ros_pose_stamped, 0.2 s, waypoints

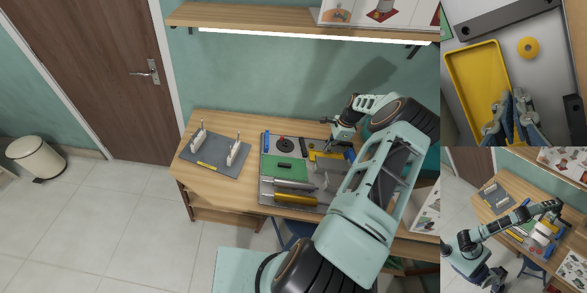R 626 -288 34, 1 -1 -100, 100 -4 1, 2. Base. Camera -4 146 737, 63 9 -77, 14 -99 0
pose: {position: {x: 0.6259, y: -0.2876, z: 0.0343}, orientation: {x: 0.721, y: 0.693, z: 0.001, w: 0.004}}
gripper: {position: 0.0019}
base: {forward: 0.0000, left: 0.0000, turn_left: 0.000}

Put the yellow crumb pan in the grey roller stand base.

pose: {position: {x: 0.6265, y: -0.2845, z: 0.0583}, orientation: {x: 0.721, y: 0.693, z: 0.001, w: 0.004}}
gripper: {position: 0.0002}
base: {forward: -0.0001, left: 0.0000, turn_left: 0.000}
